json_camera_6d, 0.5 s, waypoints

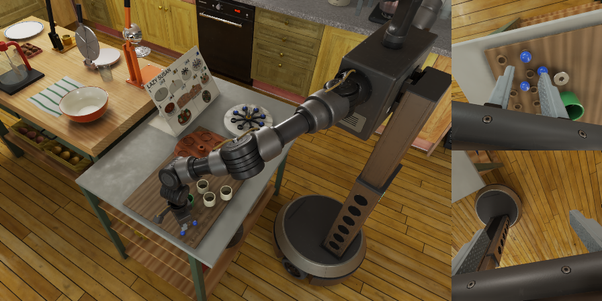R 634 -650 1435, 0 67 75, 68 -54 49, 110. L -164 269 1163, 0 67 75, -54 -63 56, 33. Base. Camera 1138, 0 -67 -75
{"right": {"position": [0.634, -0.650, 1.435], "rotation": [-0.729, -0.511, 0.456, 0.685, -0.543, 0.486], "gripper": 0.110}, "left": {"position": [-0.164, 0.269, 1.163], "rotation": [-0.842, 0.402, -0.359, -0.539, -0.628, 0.561], "gripper": 0.033}, "base": [0.000, 0.000, 0.000]}

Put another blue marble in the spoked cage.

{"right": {"position": [0.634, -0.650, 1.436], "rotation": [-0.729, -0.511, 0.456, 0.685, -0.543, 0.486], "gripper": 0.110}, "left": {"position": [-0.166, 0.313, 1.206], "rotation": [-0.842, 0.403, -0.360, -0.540, -0.628, 0.560], "gripper": 0.033}, "base": [0.000, 0.000, 0.000]}
